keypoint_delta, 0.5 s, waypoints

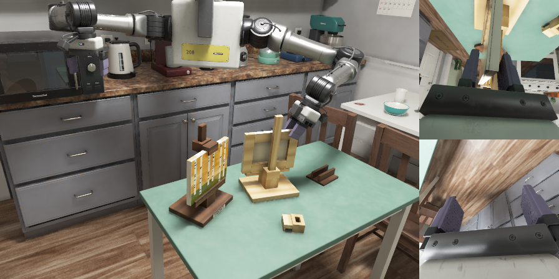R -386 259 1041, 0 100 0, -99 0 11, 94. L 302 443 1007, -45 89 -12, 27 0 -96, 32. Base. Camera 654, 2 43 90, 100 -4 0

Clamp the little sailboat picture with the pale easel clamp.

R500500500 L501357524 B500500500
